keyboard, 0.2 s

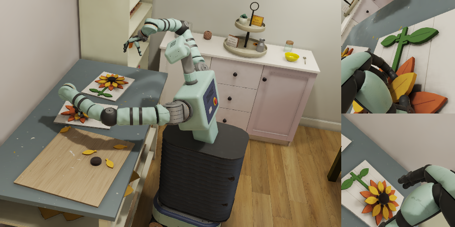R -133 874 1898, 0 100 0, -94 0 34, 81, tips 13 -10 103, 18 89 104, 3 90 105. L -354 1146 1616, -1 100 -1, -73 -1 -68, 17, tips 13 -18 90, 14 -59 92, 5 -37 56. Base. Camera 1173, 6 56 83, 100 -10 0

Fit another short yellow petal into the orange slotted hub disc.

L> a1 f2 k1 j1 x2
